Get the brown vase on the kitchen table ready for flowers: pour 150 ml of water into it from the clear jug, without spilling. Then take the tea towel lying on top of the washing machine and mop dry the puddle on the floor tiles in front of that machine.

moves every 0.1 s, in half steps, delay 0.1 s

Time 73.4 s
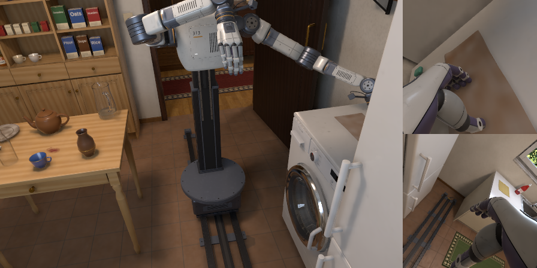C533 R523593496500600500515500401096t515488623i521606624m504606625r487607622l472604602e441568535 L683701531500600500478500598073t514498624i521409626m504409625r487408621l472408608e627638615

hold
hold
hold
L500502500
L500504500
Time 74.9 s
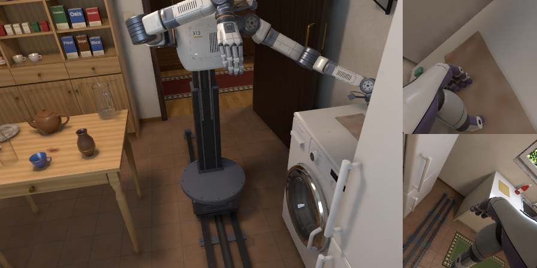C533 R523593496500600500515500401096t515488623i521606624m504606625r487607622l472604602e441568535 L682701531500600499478501598065t515493624i521413626m504413625r487414621l472415609e627638615

L500512503i500504500m500505500r500505500
Lt500494500i500505500m500505500r500505500l500504500
Lm500505500r500505500l500504500
Lt500495500i500505500m500505500r500505500l500504500
Lt501495500i500505500m500505500r500505500l500504500
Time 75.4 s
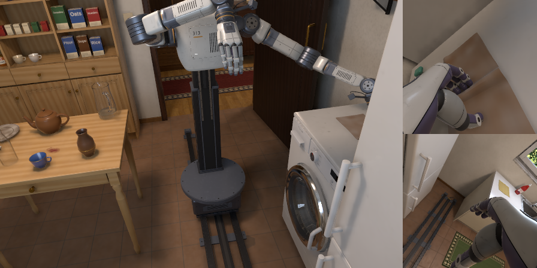C533 R523593496500600500515500401096t515488623i521606624m504606625r487607622l472604602e441568535 L682701531500600499478501598054t514488624i521418625m504420625r487423621l473423609e627638615

Li500505500m500505500r500505500l500504500
Lt501495500i500505500m500504500r500505500l500505500
Lt500495500i501505500m500504500r500505500l500505500
Li501505500m500504500r500505500l500505500
Lt500500501i500505500m500504500r500505500l500505500
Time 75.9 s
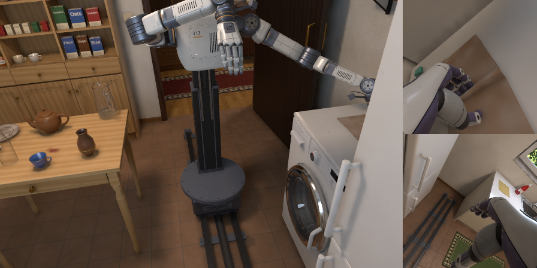C533 R523593496500600500515500401096t515488623i521606624m504606625r487607622l472604602e441568535 L683701531500600499478501598044t515484624i521423625m504426625r487430621l472430609e627638615

Lt500501500i500505500m500504500r500505500l500505500
Li500505500m500504500r500505500l500505500
Li500505500m500504500r500505500l500505500
L499510502i500505500m500504500r500505500l500505500
Li500505500m500504500r500505500l500505500
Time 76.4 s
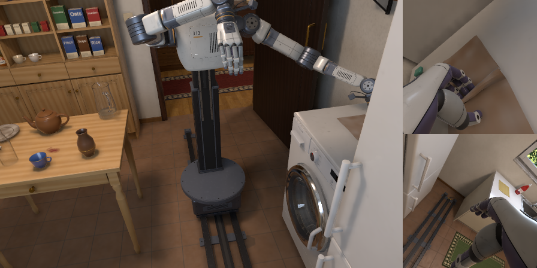C533 R523593496500600500515500401096t515488623i521606624m504606625r487607622l472604602e441568535 L683701531500600499478501598038t514484624i521430625m504432625r487438622l472437609e627638615

L500512503i500505500m500504500r500505500l500506500
Li500505500m500504500r500505500l500506500
Li500505500m500504500r500505500l500506500
Li500505500m500504500r500505500l500506500
Li500505500m500504500r500505500l501506500
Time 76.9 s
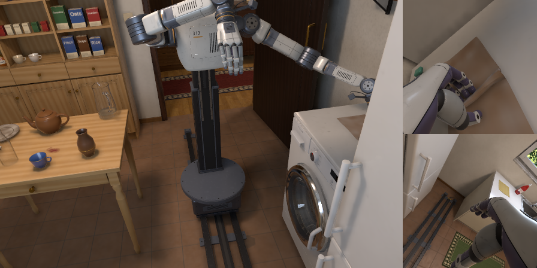C533 R523593496500600500515500401096t515488623i521606624m504606625r487607622l472604602e441568535 L682701531500600499478501598032t514484624i521436625m504438625r487445622l472446609e627638615

Li500505500m500504500r500506500
Li500505500m500504500r500506500
Li500505500m500504500
Li500505500m500504500
Li500505500m500504500
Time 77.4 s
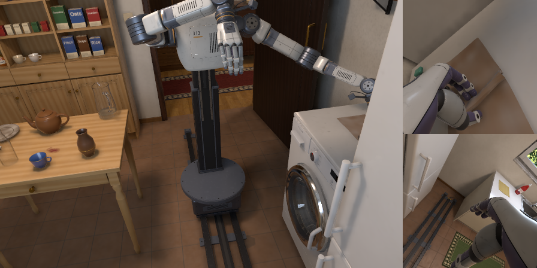C533 R523593496500600500515500401096t515488623i521606624m504606625r487607622l472604602e441568535 L682701531500600499478501598025t514484624i521444625m504445625r487453622l473451609e627638615

Li500505500m500504500
Li500505500m500504501
Li500505499m500504500
L500514503i500504499m500504500
Lt501485499i500504499m500501500
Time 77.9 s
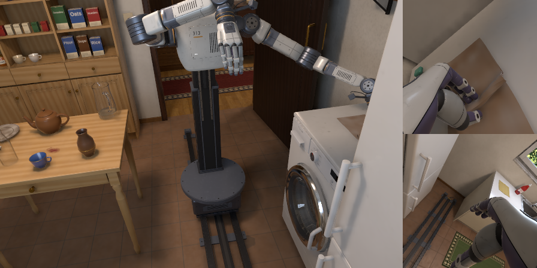C533 R523593496500600500515500401096t515488623i521606624m504606625r487607622l472604602e441568535 L683701531500600499478501598017t515484624i521452625m504452625r487454622l473451609e627638615

L500512503t502471495i499509496m500503498
Lt504459488i498516492m501506496
Lt505464486i498517491m501509496
L500510500
Lt505466485m500510495
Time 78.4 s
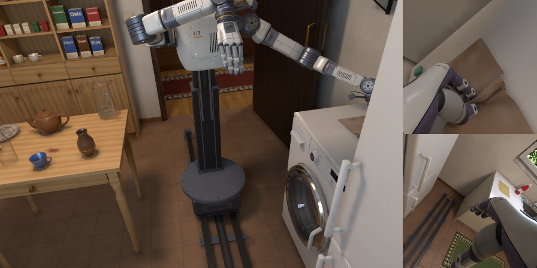C533 R523592496500600500515500401096t515488623i521606624m504606625r487607622l472604602e441568535 L683701531500600500478500598001t514470623i521454624m505453624r487454622l473451609e627638615

Lt505465485m501510495
hold
L500512500i498519490
hold
Lt505465484
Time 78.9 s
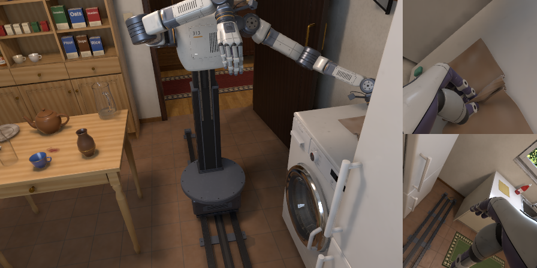C533 R523592496500600500515500401096t515488623i521606624m504606625r487607622l472604602e441568535 L682701531500600500478500598000t514469623i521453624m503454625r487454622l473451609e627638615

hold
hold
hold
hold
hold
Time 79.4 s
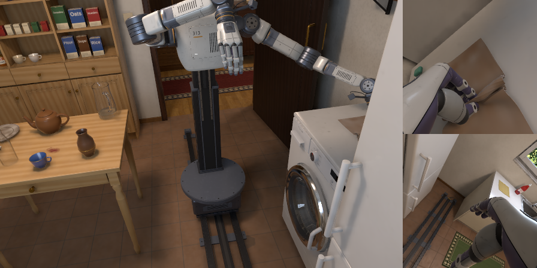C533 R523592496500600500515500401096t515488623i521606624m504606625r487607622l472604602e441568535 L682701531500600500478501598000t514469623i521453624m503454625r487454622l473451609e627638615

hold
hold
L500490500502498501500
L500468500
L501440498
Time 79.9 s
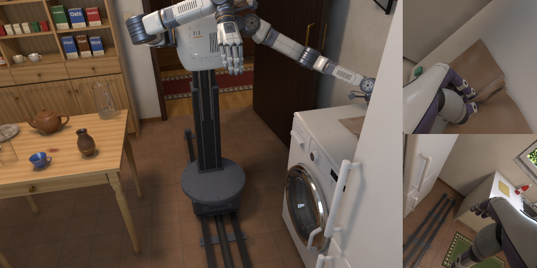C533 R523593496500600500515500401096t515488623i521606624m504606625r487607622l472604602e441568535 L682700531500600500478500598000t514469623i521453625m503454625r487454622l473451609e627638615

L498420499
L494400501
L491388499
L490382497
L485382497
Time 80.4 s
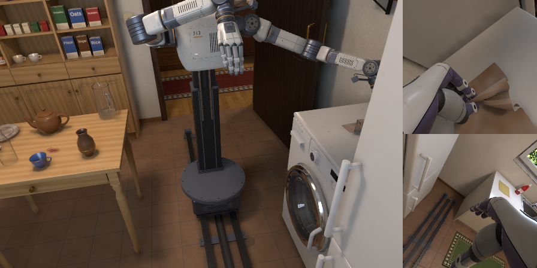C533 R524593496500600500515500401096t515488623i521606624m504606625r487607622l472604602e441568535 L681674531500600500478500597000t514469623i521453625m503454625r487454622l473451609e633628623

L471388496
L452398495
L427418495
L407438493e511464533
L391466491
